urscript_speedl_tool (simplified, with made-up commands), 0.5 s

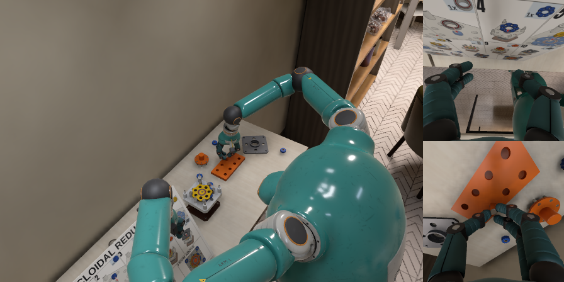R 42 1042 1018, -8 99 9, -98 -7 -17, 5, tips 0 -12 146, 12 12 147, -12 7 147. L -139 864 490, 1 100 -1, 58 0 82, 73, tips 0 46 146, 12 -44 147, -12 -45 147. Base. Camera 1082, -2 69 73, 100 2 0

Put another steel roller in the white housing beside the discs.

right: speedl(in_tool([-0.003, 0.002, -0.028, 0.00, 0.00, -0.01]), a=5)
right: rq_move(255)
right: set_thumb([0.000, 0.013, -0.003])
right: set_index([0.000, -0.009, -0.002])
right: set_middle([0.000, 0.000, -0.003])
left: speedl(in_tool([0.000, 0.000, 0.000, 0.00, 0.00, 0.00]), a=5)
left: rq_move(107)
left: set_thumb([0.000, 0.000, 0.000])
left: set_index([0.000, 0.000, 0.000])
left: set_middle([0.000, 0.000, 0.000])
set_base([0.000, 0.000, 0.000])
